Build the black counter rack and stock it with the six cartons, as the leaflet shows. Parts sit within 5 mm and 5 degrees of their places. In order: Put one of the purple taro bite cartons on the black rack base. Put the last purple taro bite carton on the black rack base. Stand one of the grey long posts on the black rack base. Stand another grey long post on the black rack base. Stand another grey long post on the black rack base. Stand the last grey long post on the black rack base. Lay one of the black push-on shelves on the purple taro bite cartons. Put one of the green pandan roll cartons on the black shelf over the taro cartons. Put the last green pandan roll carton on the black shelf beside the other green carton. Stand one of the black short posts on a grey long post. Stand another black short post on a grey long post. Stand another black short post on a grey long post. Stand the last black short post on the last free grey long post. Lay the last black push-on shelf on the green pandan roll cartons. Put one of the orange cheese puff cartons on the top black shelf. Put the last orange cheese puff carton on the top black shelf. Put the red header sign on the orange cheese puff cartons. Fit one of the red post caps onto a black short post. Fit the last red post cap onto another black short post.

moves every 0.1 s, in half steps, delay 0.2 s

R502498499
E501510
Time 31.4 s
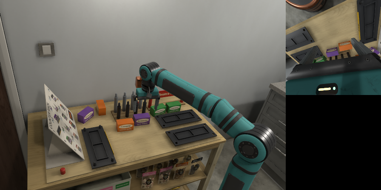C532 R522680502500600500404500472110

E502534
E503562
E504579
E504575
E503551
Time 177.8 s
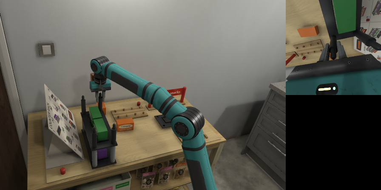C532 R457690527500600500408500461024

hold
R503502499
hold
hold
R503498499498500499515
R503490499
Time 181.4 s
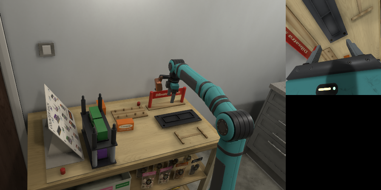C532 R570698564499600499519500402080

R578520524500474498500
R557514518501480498500
R537508509501488498500
R522504504500492500500
hold
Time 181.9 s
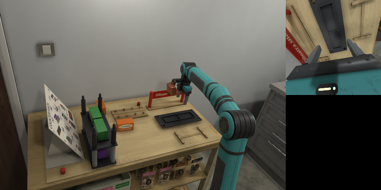C532 R586703569500600499538499408084

R504500500
hold
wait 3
R498498499
hold
hold
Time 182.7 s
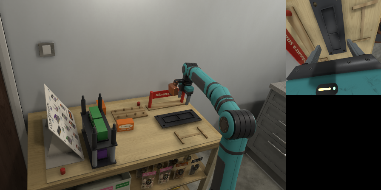C532 R588703569500600499540499408084

R499496497
hold
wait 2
R499520497
R497542497
R497562497
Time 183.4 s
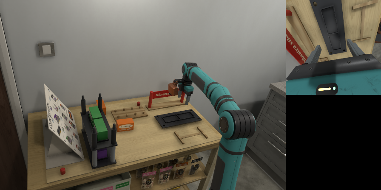C532 R588703569500600499539499408084

R497566497
R499570497
R501570498
R501570498
R501570498
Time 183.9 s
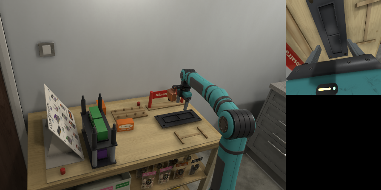C532 R587717569500600499539499408084

R499568497
R499566497
R501556498
R501544498
R501530498
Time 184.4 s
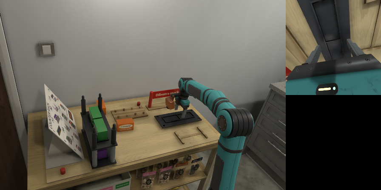C532 R587731569500600499539499408084

R501518498
R501508498
hold
hold
hold
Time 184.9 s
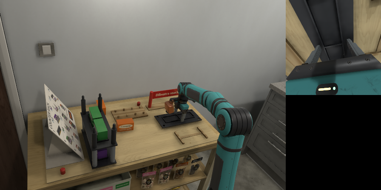C532 R587738569500600499540499408084

R499498497502500501474
hold
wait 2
R495486496500502500500
R485466489500506500492
R466442479501512498500
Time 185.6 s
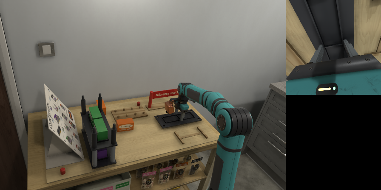C532 R587739569500600500540500408064

R445424464501518498500
R429412455500524500500
R423406449500526500500
R420406448499528502500
R419406447499528502500
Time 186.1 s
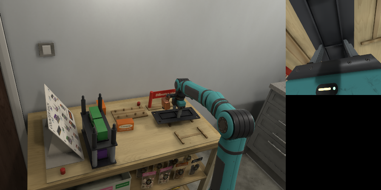C532 R579727564501600500530500405063

R420408447500528502500
R418408449500528500500
R418408447500528500500
R419406446500528500500
R420408448500528502500
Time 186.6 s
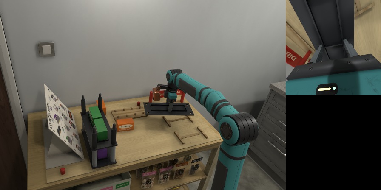C532 R561708553500600500509500400063

R420408448500530502500
R418412447500530502500
R413414443500530500500
R409420442500530500500
R408426439500532500500
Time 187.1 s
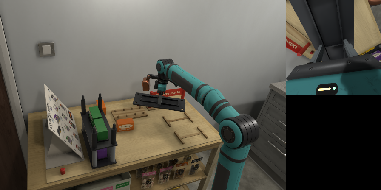C532 R542687541500600500485500401063

R406434437500534500500
R401442436499536502500
R398450436499536503500
R395458432499536503500
R394464430500536500500
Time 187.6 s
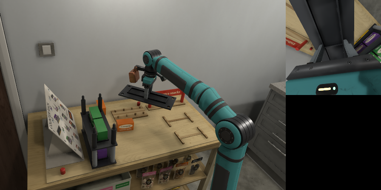C532 R523673529500600500463500407063

R394472430500538500500
R393480429500538500500
R392488429498538501500
R393492429498538501500
R392494430500540503500
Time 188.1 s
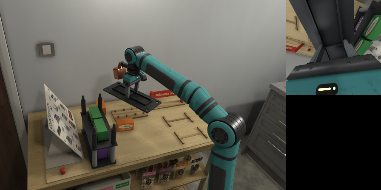C532 R497666513501600500436500423063

R391496431501540501500
R392496429500540500500
R396498432500536500500
R405500437499534502500
R425506450499526502500
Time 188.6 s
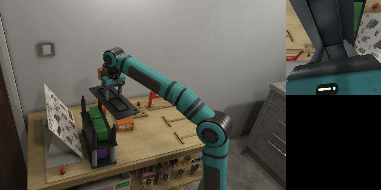C532 R473666498500600500416500446063

R450516466499518502500
R474522481500510500500
R491520491
R500514496
hold
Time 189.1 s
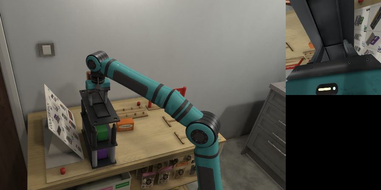C532 R460669490500600500408500460063

hold
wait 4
R504494500
hold
hold
R505496498
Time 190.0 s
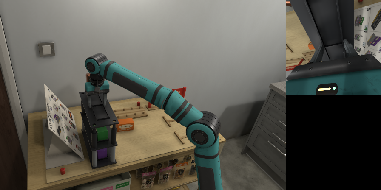C532 R459671490500600500408500460063

hold
hold
R503496499
R503500499
R503504499
R503508499
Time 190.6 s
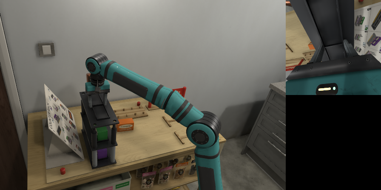C532 R460671490500600500408500460063

R503510499
R501510498
R501510498
R503510499
R503510499
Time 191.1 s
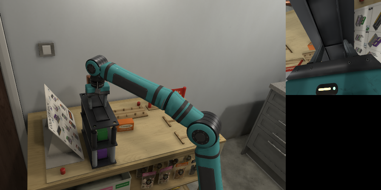C532 R460674490500600500408500460063

R503510499
R503510499
R503510497
R503510497
R503510499
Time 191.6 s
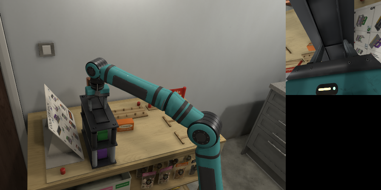C532 R460677490500600500408500460063

R503510499
R503510499
R503510497
R503510499
hold
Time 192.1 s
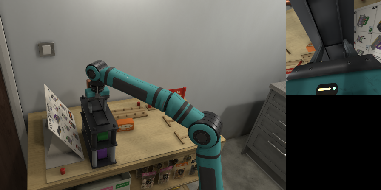C532 R460680490500600500408500460063

hold
hold
R503496499498500499514
R503490499
R503468499
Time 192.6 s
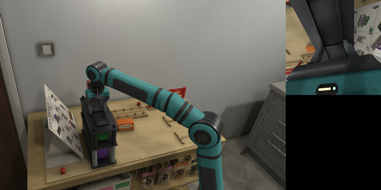C532 R460681490500600500408500460070

R504448500500498500500
R515446511501486503500
R526460526503474503500
R535480538502462505500
R540494545502458505500
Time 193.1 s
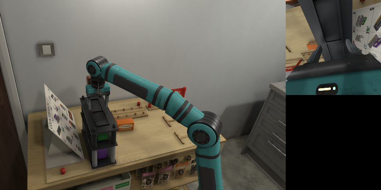C532 R461673492499600500411499454077

R541500545501456505500
R540504547504456505500
R540502547503456505500
R539502546503456506500
R540502545503456506500
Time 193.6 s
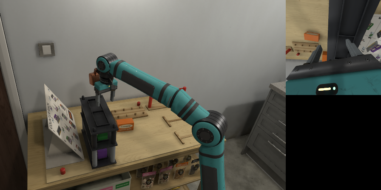C532 R469674502495600501431497428077

R540504545502456506500
R540504545504456505500
R540504545503456505500
R540506544503456505500
R540510545502456505497
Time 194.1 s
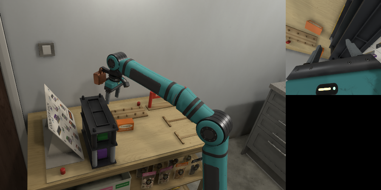C532 R477675512491600500459496409077

R540514545502456506500
R539520545504456505500
R539528544503456505500
R539538544503454506500
R542552544503456506500
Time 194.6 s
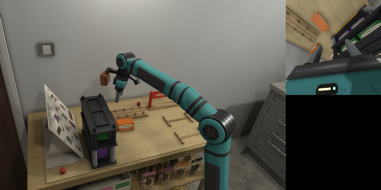C532 R484678521487599498488497401074

R541570543502456506500
R536590540502460506500
R530606534504466504500
R524618525504476503500
R517620514501484502500
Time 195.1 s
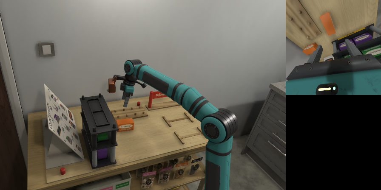C532 R493696532484599495523499403074

R511614507
R507602504500496500500
R504578501
R503556499
R503534499
